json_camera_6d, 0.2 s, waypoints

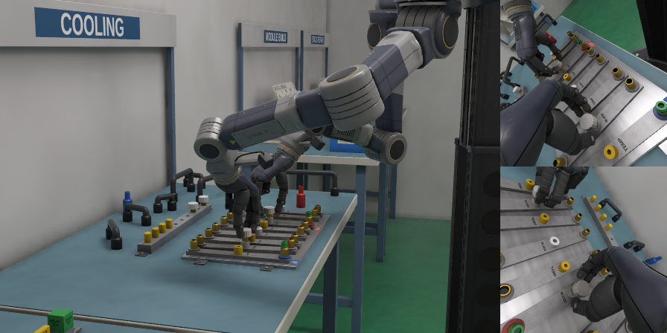R 46 103 1632, 0 98 18, -92 7 -38, 31, tips 14 24 124, 23 69 125, 6 70 125, -10 41 61, -21 39 56. L -12 135 1436, -1 99 17, -43 15 -89, 30, tips 16 -25 124, 24 -70 125, 6 -69 125, -10 -40 60, -22 -41 54. Base. Camera 440, 0 -98 -18
{"right": {"position": [0.046, 0.103, 1.632], "rotation": [0.385, 0.169, -0.907, -0.923, 0.074, -0.378], "gripper": 0.031, "thumb": [0.014, 0.024, 0.124], "index": [0.023, 0.069, 0.125], "middle": [0.006, 0.070, 0.125], "ring": [-0.010, 0.041, 0.061], "little": [-0.021, 0.039, 0.056]}, "left": {"position": [-0.012, 0.135, 1.436], "rotation": [0.905, 0.078, -0.418, -0.425, 0.150, -0.893], "gripper": 0.030, "thumb": [0.016, -0.025, 0.124], "index": [0.024, -0.070, 0.125], "middle": [0.006, -0.069, 0.125], "ring": [-0.010, -0.040, 0.060], "little": [-0.022, -0.041, 0.054]}, "base": [0.000, 0.000, 0.000]}

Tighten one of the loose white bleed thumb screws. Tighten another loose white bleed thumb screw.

{"right": {"position": [0.047, 0.104, 1.633], "rotation": [0.747, 0.115, -0.654, -0.664, 0.138, -0.735], "gripper": 0.031, "thumb": [0.014, 0.023, 0.124], "index": [0.023, 0.069, 0.125], "middle": [0.006, 0.070, 0.125], "ring": [-0.010, 0.041, 0.063], "little": [-0.021, 0.039, 0.057]}, "left": {"position": [-0.010, 0.135, 1.435], "rotation": [1.000, 0.005, 0.011, 0.010, 0.171, -0.985], "gripper": 0.031, "thumb": [0.016, -0.024, 0.124], "index": [0.024, -0.069, 0.125], "middle": [0.006, -0.070, 0.125], "ring": [-0.010, -0.040, 0.062], "little": [-0.021, -0.039, 0.058]}, "base": [0.000, 0.000, 0.000]}
